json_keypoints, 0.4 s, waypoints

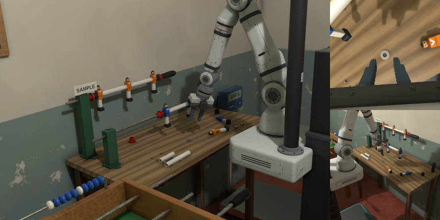R 466 47 118, 36 5 -93, -46 -86 -22, 33. Base. Camera -644 1293 692, 69 -65 -30, -70 -71 -5
{"arm": {"points": [422.7, 41.3, 229.7, 478.6, 69.6, 123.9, 454.3, 24.1, 112.2]}, "base": [0.0, 0.0, 0.000]}

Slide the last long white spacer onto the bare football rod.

{"arm": {"points": [403.3, 119.4, 209.5, 445.3, 149.5, 97.9, 404.1, 118.3, 86.6]}, "base": [-0.1, 0.0, 0.000]}
